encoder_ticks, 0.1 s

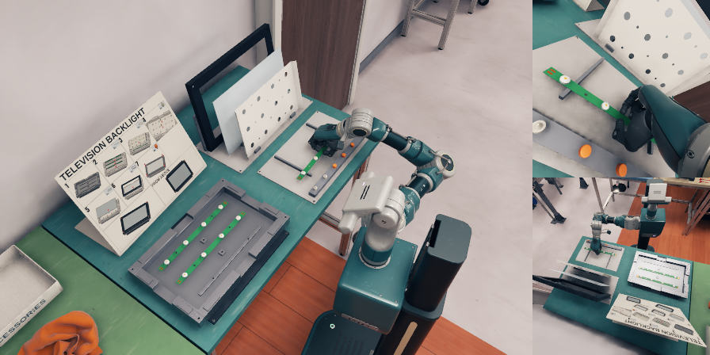R joints 117 112 -82 130 85 -86 26, 335 -412 5, 6 -1 -100, 99 -16 6, 3, tips 18 33 106, 19 59 108, 7 44 69, -10 40 61, -21 40 55. Torso joints 422. Base. Camera 29 692 1205, 28 -59 -76, -91 -42 -1
3382,3325,1112,3532,3019,1073,2342,3,18,33,106,19,59,108,7,44,69,-10,40,61,-21,40,55,422,0,0,2048

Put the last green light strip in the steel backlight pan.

3381,3323,1113,3531,3020,1071,2343,0,18,35,105,19,55,106,7,44,66,-10,40,59,-21,40,53,422,0,0,2048
